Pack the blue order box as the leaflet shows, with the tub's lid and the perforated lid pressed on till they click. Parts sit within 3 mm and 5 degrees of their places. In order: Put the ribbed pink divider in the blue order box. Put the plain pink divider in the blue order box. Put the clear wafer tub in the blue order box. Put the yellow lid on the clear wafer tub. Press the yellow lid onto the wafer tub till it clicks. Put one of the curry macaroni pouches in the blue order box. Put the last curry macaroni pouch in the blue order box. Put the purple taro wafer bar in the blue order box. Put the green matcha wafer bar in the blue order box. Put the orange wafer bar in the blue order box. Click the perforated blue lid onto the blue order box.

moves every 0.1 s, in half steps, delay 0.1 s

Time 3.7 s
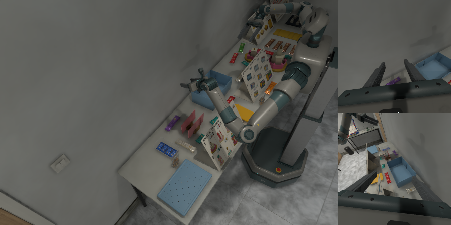C550 R614783660438563454462528588128e739757708 L496773535454557568586508551070e574783435

R463512629543584490500 L529680549425560496500
R473504632536588501500 L540678537427564495500
R487506635530590509500 L551678519429568496500
R504514636523592513500 L559676499429570496500
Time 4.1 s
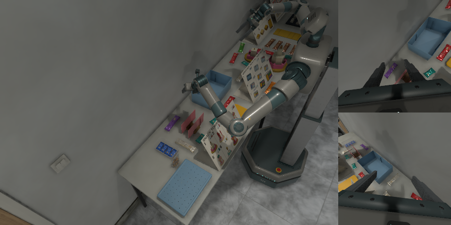C550 R608786680432573498505508600128e733754709 L500802543475582551597520515070e565784448

R523530630518588515500 L565672474431572496500
R538544620514580516500 L570664451433574495500
R543548597511564513500 L569648430441572493500
R542544574507548508500 L567630416447566493500
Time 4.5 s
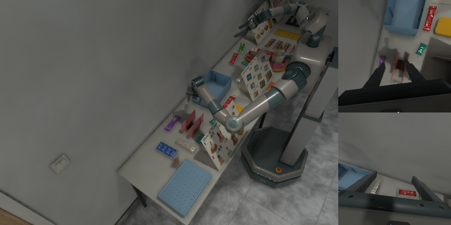C550 R611791700435567536549500587128e732757709 L509829539492597524594516470070e562787456

R532530544504530505500 L559600417458554493500
L546574430468540494500
L530544452482524496500
R505502503 L516520473491512497500
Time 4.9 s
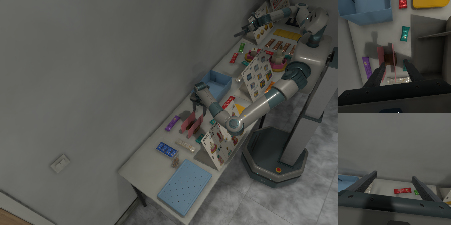C550 R615795707440564548562501578128e734760709 L518845527499600503582503442070e564789454

L507506489
hold
hold
hold
hold
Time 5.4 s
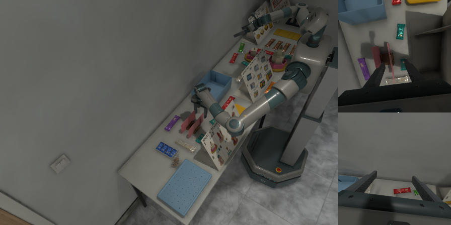C550 R615796708440564548563500578128e734760709 L519847525500600500580500440070e564789453

hold
R503496497
L504496499
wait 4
L494516500500500500465
L484534501500502500500
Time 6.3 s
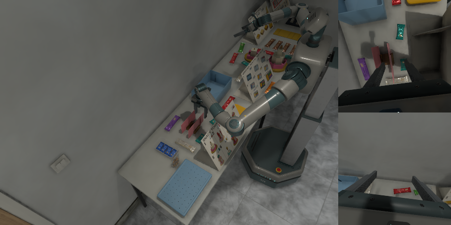C550 R615796708440564548563500578128e734760709 L519846525500600500580500440070e564789453

L472562505e499532528
Re492494503 L467580507e501540534
L474586505
L482580502
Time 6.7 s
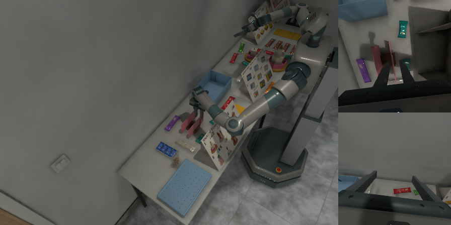C550 R615796708440564548563500578128e734760709 L515856526501600500579500439035e564792456

L494566500
L497554499499500503500
L502534499
hold
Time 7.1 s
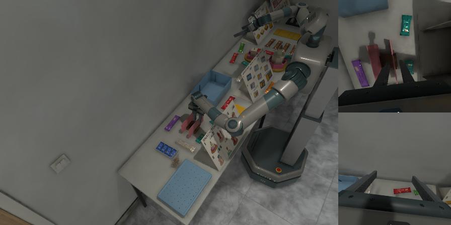C550 R615796708440564548563500578128e734760709 L513866526500600500579500439035e565797459

hold
L502500499
hold
hold
L502498499500500500465
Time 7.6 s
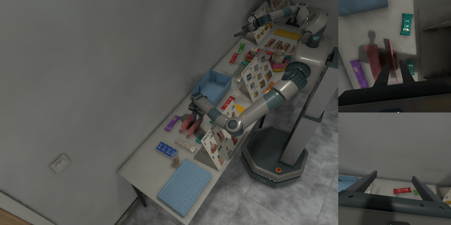C550 R615796708440564548563500578128e734760709 L514868527500600500579500439035e565798459

hold
hold
hold
hold
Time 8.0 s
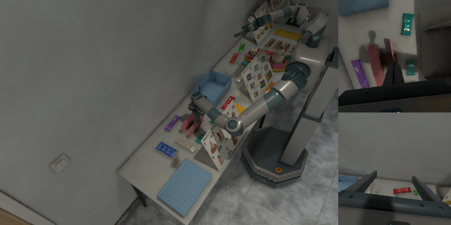C550 R615796708440564548563500578128e734760709 L513868527499600500579501439003e565798459

hold
L505476496
L505452496
L503416497499496498500
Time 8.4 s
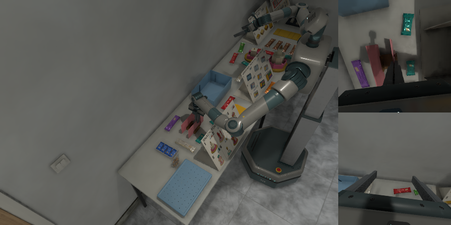C550 R615796708440564548563500578128e734760709 L513868527499600500579501439003e565798459

L504388501499490498500
L507360508499476498500
L511344526499464498500e465444522
L518342553499450498500e455426536
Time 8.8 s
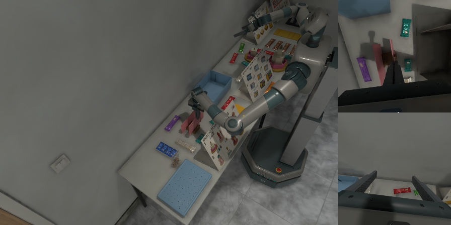C550 R615795708440564548563500578128e734760709 L514853527499600500582501443002e563792458

L527352580499440498500e445406550
L539376609500432500500e441398569
L548404629500424500500e443406587
L554436647500420500500e449426606
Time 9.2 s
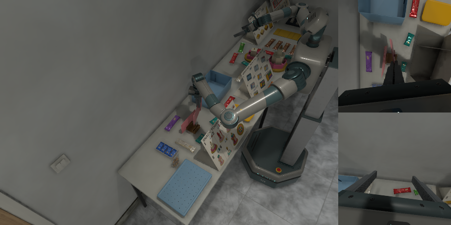C550 R615796708440564548563500578128e734760709 L517830538500600500595500469002e556780464

L558460658502416499500e457454624
L559480664502416499500e465466634
L558492666502414499500e474480642
L558498666500416500500e483492651
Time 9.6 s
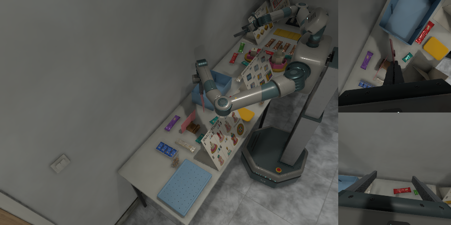C550 R615796708440564548563500578128e734760709 L525822561500600499599500512002e549770481

L558502666500418500500e494504656
L560508665501424502500
L559518664501428502500
L555534650501438502500
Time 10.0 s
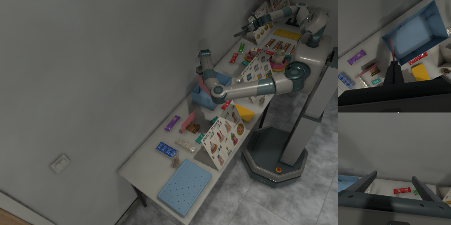C550 R616796708440564548563500578128e734760709 L534823587501600499585500553002e547769505

L549550631501448502500
L536560593503460501500
L524558559503472501500
L513542527
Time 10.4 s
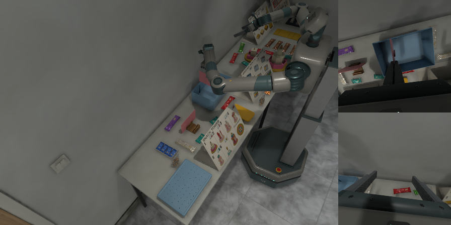C550 R616796708440564548563500578128e734760709 L541829609501600499565500576002e550773526

L505524509
hold
hold
hold
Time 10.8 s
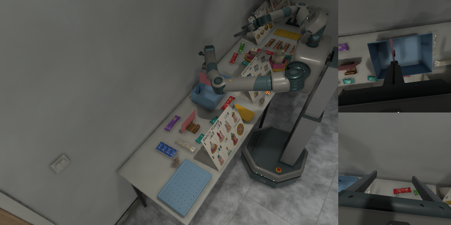C550 R615796708440564548563500578128e734760709 L543835613501600500559500580002e552776529

hold
hold
hold
L500498494
hold
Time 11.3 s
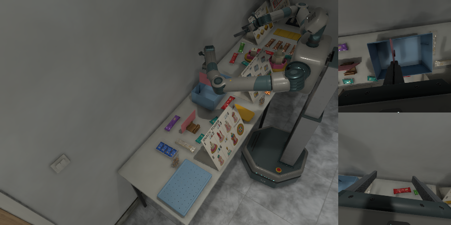C550 R616796708440564548563500578128e734760709 L543835613501600500559500580002e552776529

hold
hold
hold
L499498498497498497500
L500500500496498493500
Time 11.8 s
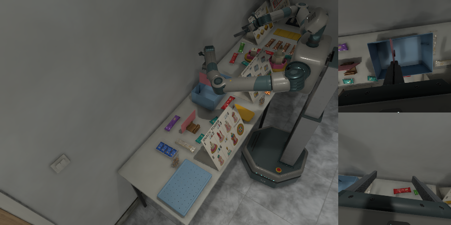C550 R616796708440564548563500578128e734760709 L543835613501600500559500580002e552776528

L499502503493498492500
L500506500
L500510500
L499512498499500498500
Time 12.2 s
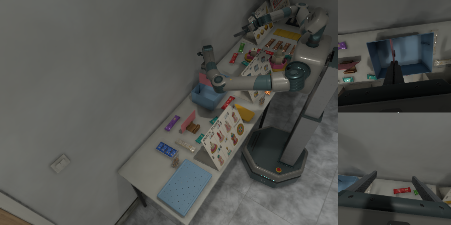C550 R616796708440564548563500578128e734760709 L543836613504600497559500581002e552776531

L497512499
L496512499
L498512501
L499514498501500502500
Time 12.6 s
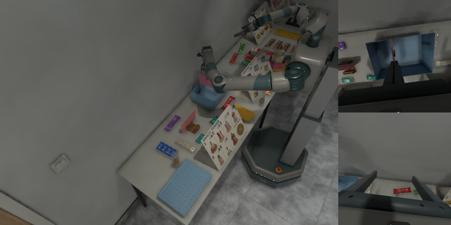C550 R616796708440564548563500578128e734760709 L542838614505600496559500581002e553777532

L501514497
L503512495503500503500
L504512494503500503500
L504512494504500505500
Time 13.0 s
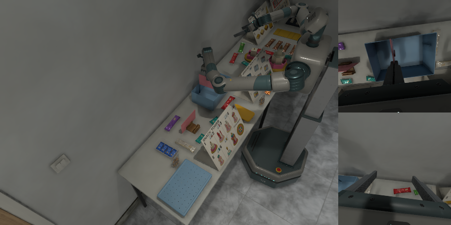C550 R616796708440564548563500578128e734760709 L542841614504600497559500581002e553778532

L506512494504500505500
L504512494504500505500
L504512494
L504512494503500503500
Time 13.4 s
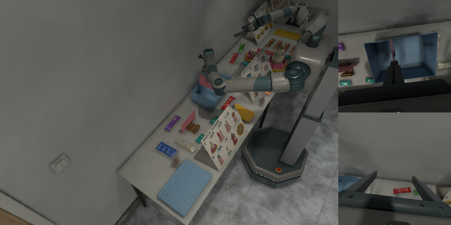C550 R616796708440564548563500578128e734760709 L543843613501600499559500581002e553780530

L504512494
L503512497
L503514497
L501514497
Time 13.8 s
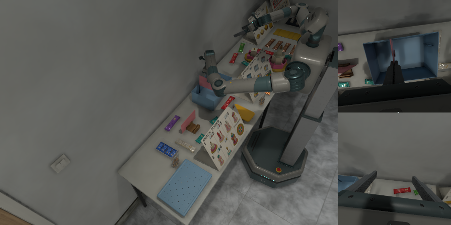C550 R616796708440564548563500578128e734760709 L543845613500600500559500581002e553781528

L501512496
hold
L501502496
hold
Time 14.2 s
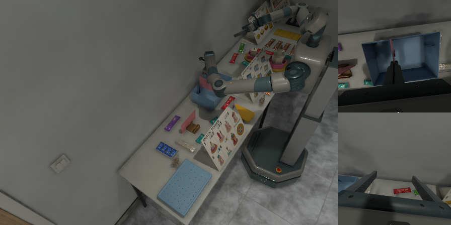C550 R616796708440564548563500578128e734760709 L543847613500600500559499581002e553782528

hold
L501522497
L501546496
L501572496
L501584496
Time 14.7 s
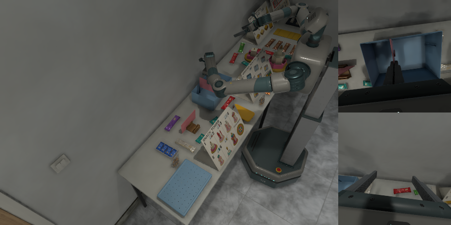C550 R616796708440564548563500578128e734760709 L543851613500600500559500581002e554784528

L501584496
L501578497
L501562497
L501546497
